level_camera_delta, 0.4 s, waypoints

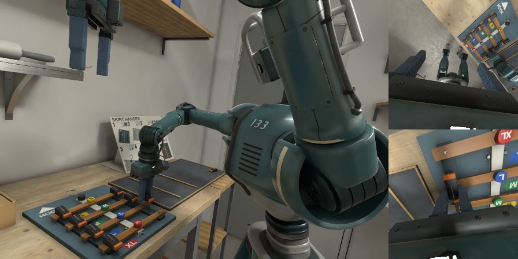R -126 354 728, 0 100 0, -50 0 -86, 21. L -188 -29 414, 0 100 0, -9 0 100, 110. Base. Camera 425, 2 15 99, 99 -13 0

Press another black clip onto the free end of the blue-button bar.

R498507500500499501491 L500500501
